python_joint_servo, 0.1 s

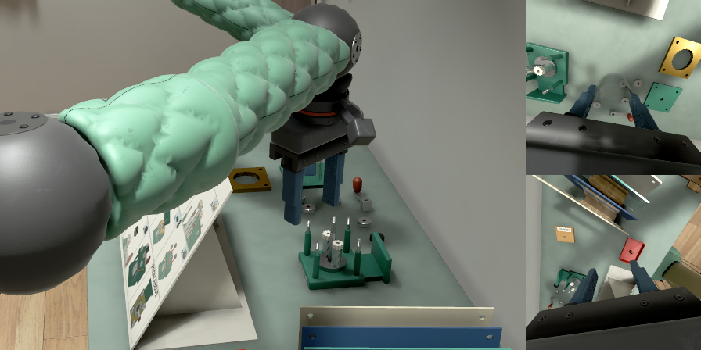R joints 99 37 -99 101 -84 85 113, 789 -110 313, 0 0 -100, -77 -64 0, 58. L joints 87 51 -101 90 87 -76 44, 847 371 130, 0 0 -100, -9 100 0, 60. Torso joints 749. Camera 647 -1041 845, 8 88 -46, 100 -7 2
right.servo_j([1.734, 0.649, -1.731, 1.766, -1.459, 1.481, 1.975])
right.gripper.move(0.058)
left.servo_j([1.510, 0.898, -1.767, 1.565, 1.524, -1.321, 0.763])
left.gripper.move(0.060)
torso.move(0.749)

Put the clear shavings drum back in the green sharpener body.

right.servo_j([1.737, 0.649, -1.729, 1.766, -1.457, 1.484, 1.975])
left.servo_j([1.537, 0.831, -1.769, 1.571, 1.539, -1.339, 0.831])
left.gripper.move(0.054)
torso.move(0.746)
